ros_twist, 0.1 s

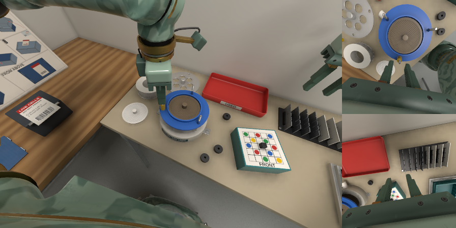R 561 -284 167, 0 1 -100, -9 -100 -1, 37. L 427 117 148, 1 1 -100, -93 -36 -1, 30. Base. Head 17 56. Camera 205 21 407, 54 17 -83, 30 -95 0

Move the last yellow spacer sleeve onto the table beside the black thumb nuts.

right_twist: {linear: {x: 0.000, y: 0.000, z: 0.000}, angular: {x: 0.00, y: 0.00, z: 0.00}}
right_gripper: {position: 0.037}
left_twist: {linear: {x: -0.003, y: -0.001, z: -0.067}, angular: {x: 0.00, y: 0.00, z: 0.00}}
left_gripper: {position: 0.030}
cmd_vel: {linear: {x: 0.000, y: 0.000}, angular: {z: 0.00}}
head: {pan: 0.00, tilt: 0.00}
